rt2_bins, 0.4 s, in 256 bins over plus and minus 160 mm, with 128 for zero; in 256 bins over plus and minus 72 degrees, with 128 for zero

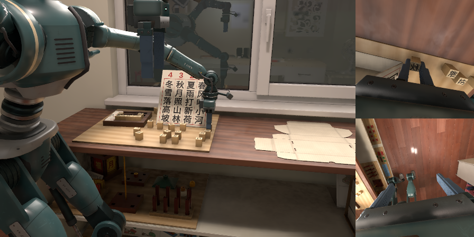R 401 -262 391, 0 0 -100, 0 -100 0, 110. L 497 503 35, -1 -1 -100, -5 -100 1, 24. Base. Camera 523 -895 478, -11 95 -28, 99 12 0

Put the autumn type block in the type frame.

0 128 128 128 128 128 128 0 128 128 134 128 128 128 255 128 128 128
